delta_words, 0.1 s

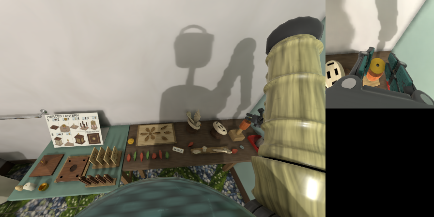R 693 634 569, 27 57 77, 94 1 -34, 40. Camera 917, 0 69 73, 100 0 0

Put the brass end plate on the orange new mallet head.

R right 1 down 3 near 1 tipaway 0 close 9
